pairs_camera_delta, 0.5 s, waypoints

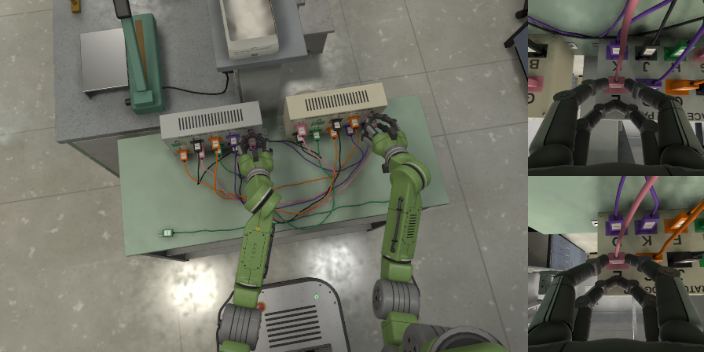R 332 -160 1122, -12 -66 74, -99 14 -4, 18, tips 18 -16 146, 18 18 146, -18 6 146, -18 -4 146. L -34 -102 1106, -12 -66 74, -99 15 -4, 18, tips 18 17 146, 18 -17 146, -18 -5 146, -18 5 146. Base. Camera 2014, 0 -25 -97

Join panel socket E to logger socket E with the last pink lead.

R: position x=-1 y=+0 z=-1 rotation rx=+14.1 ry=-1.9 rz=+1.0 grip=-15 thumb thumb_x=+0 thumb_y=+11 thumb_z=-4 index index_x=+0 index_y=-16 index_z=-6 middle middle_x=+0 middle_y=-14 middle_z=-7 ring ring_x=+0 ring_y=+15 ring_z=-8 | L: position x=+0 y=-1 z=-1 rotation rx=+13.7 ry=-2.3 rz=+0.6 grip=-15 thumb thumb_x=+0 thumb_y=-11 thumb_z=-4 index index_x=+0 index_y=+16 index_z=-6 middle middle_x=+0 middle_y=+14 middle_z=-7 ring ring_x=+0 ring_y=-14 ring_z=-7 | base forward=+0 left=+0 turn_left=+0.0
